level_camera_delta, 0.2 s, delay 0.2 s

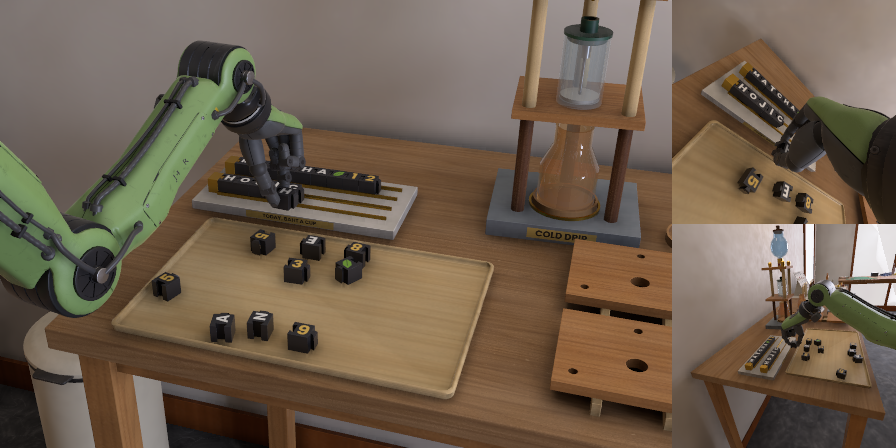R -78 527 1033, 18 98 -8, 35 1 94, 8, tips 15 31 124, 15 65 125, 6 44 63, -10 42 57. Base. Camera 596, 0 49 87, 100 0 0

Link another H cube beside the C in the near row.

R530506566501496500492t502515495i503486496m500501499r500501499 B500500500
